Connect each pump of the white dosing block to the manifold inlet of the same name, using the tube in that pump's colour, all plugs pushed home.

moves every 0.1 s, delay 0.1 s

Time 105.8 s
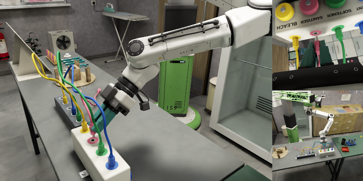C525 R467588378437566459554499416015e578512392

hold
hold
hold
R499502500
R499505500
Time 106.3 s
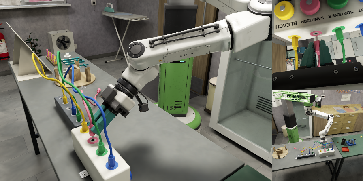C525 R467588378437565458556500417015e579515393

R500507501
R500508501
R500509500
R500510500
R500513500501500499500
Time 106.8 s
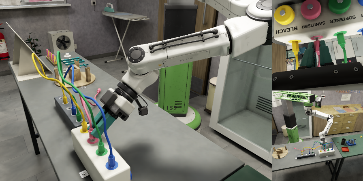C525 R467592378437565458555500417015e579518393

R500514500502500498500
R500517500502500497500
R499519500502500496500
R499516500
hold
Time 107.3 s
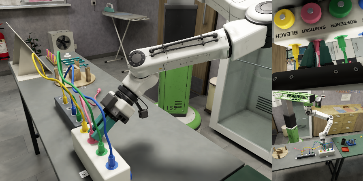C525 R467594378437565458555500417015e579520394

R500511500502500499500
R500506500501500500500e499502500
R500502501500500500500e499501500
R500499501500500500500e499497499
R500498501
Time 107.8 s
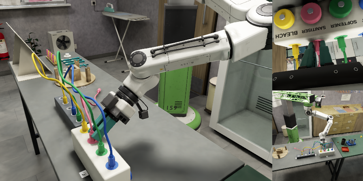C525 R467594378436563457555500417015e580521394

R499498501500500500500
hold
hold
R500499500500500500519
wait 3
R500500500
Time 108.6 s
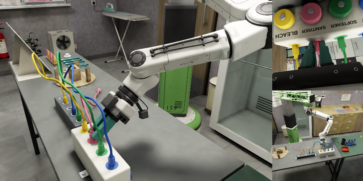C525 R467594378436564457555500417017e580520394

hold
hold
hold
R505495504502499499500
R510489509505498498500
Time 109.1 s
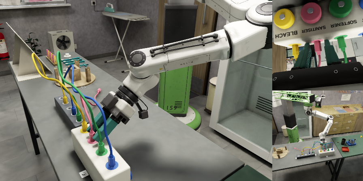C525 R467594378436564457555500417034e579520394

R518479518509496495500
R522473527513494492500
R514476539515493491500e493470492
R502483548516492491500e480485491
R495490553517492491500e471496491
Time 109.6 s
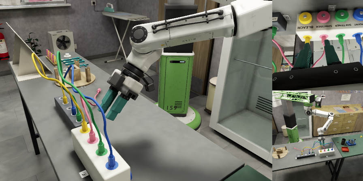C525 R475583392448578466564510424034e581508392

R493493554517492491500e466502492
R491495554516493491500e462505493
R490497554516493491500e461510495
R489499554516493491500e459515498
R489500553516492491500e458517501
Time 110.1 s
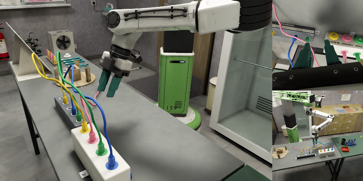C525 R471580421466593486576519438034e563509388

R489502553517492491500e460518503
R489503553517493491500e461519506
R488505552516493491500e462523509
R488506552516492491500e464525512
R488507552516492492500e468526514
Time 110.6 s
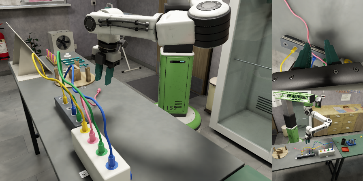C525 R465581449482598511587521456034e542519391

R487508552516493492500e470528517
R487511551516493492500e473530519
R487513551516493491500e476531521
R487515550516492491500e479532524
R486517549517492492500e483533526
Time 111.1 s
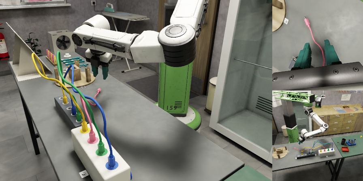C525 R458587476495592538595515474034e526534400

R486522545517492492500e488534527
R487526541516492492500
R490527531516493492500
R493525520515493492500
R496519509512494494500
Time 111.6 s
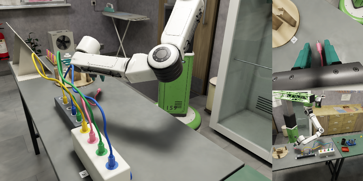C525 R452600497502577563600504491034e520552415

R498512504508496496500
R500506500
R500502500
hold
hold
R500505499
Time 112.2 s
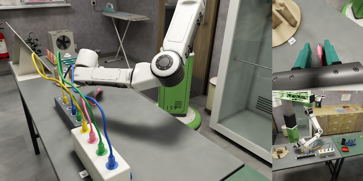C525 R451604499503571571600500496034e523559420

R499512498500499500500
R499516498
R500517499
R501515500e501502503
R500512500500500500466
